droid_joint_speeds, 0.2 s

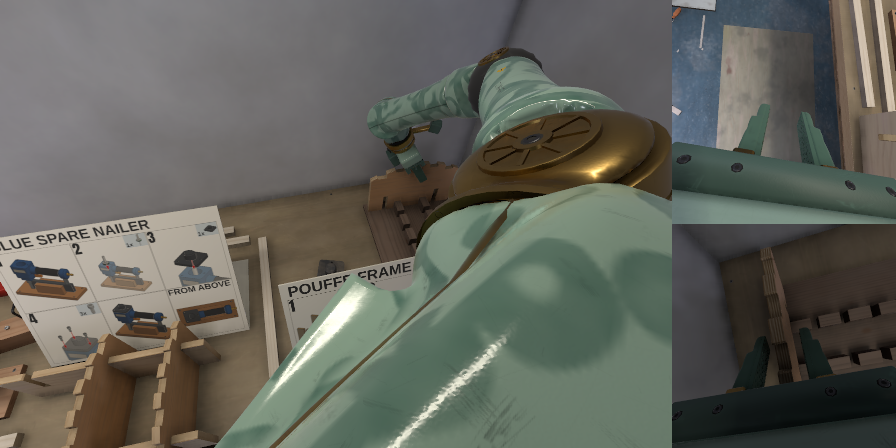R joints 53 74 -93 61 95 -82 -24, 247 -719 137, -35 -37 -86, -73 69 0, 36. L joints 35 77 -80 122 36 -77 -51, 341 411 174, 48 33 -81, 58 -82 1, 33. Torso joints 509. Base. Head -54 52. Camera 54 -83 722, 37 -49 -79, -81 -58 -1

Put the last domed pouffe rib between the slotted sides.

[0.00, 0.01, 0.00, 0.01, -0.01, 0.00, 0.01, 1.00, 0.00, 0.00, 0.00, 0.00, 0.00, 0.00, 0.00, 0.70, 0.000, 0.000, 0.000, 0.00, 0.00, 0.00]
